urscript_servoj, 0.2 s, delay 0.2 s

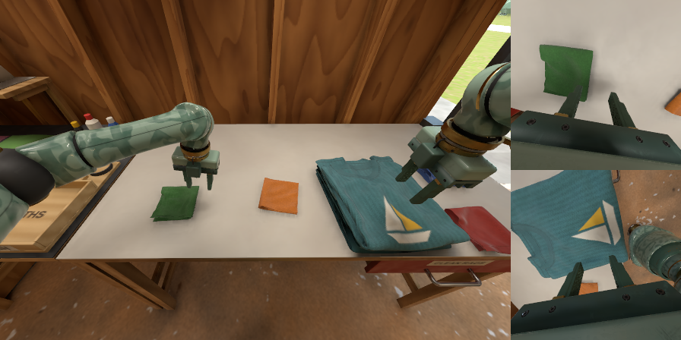R joints 92 70 -65 119 138 -128 4, 439 -336 1014, 10 1 -100, -100 0 -10, 48. L joints 93 30 -85 90 119 -121 -80, 545 166 908, 3 15 -99, -1 -99 -15, 49. Torso joints 267. Base. Head 0 43. Camera 179 0 1307, 73 0 -68, 0 -100 0
servoj([1.6029, 1.2279, -1.1319, 2.0818, 2.4017, -2.2350, 0.0671]) # right
rq_move(144) # right
servoj([1.6286, 0.5158, -1.4868, 1.5658, 2.0844, -2.1075, -1.3931]) # left
rq_move(142) # left
set_torso([0.267])
set_base([0.000, 0.000, 0.0000])
set_head([-0.0007, 0.7483])

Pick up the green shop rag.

servoj([1.6157, 0.5830, -1.4903, 1.5836, 2.0797, -2.1159, -1.4237]) # left
set_base([0.000, 0.000, -0.0002])
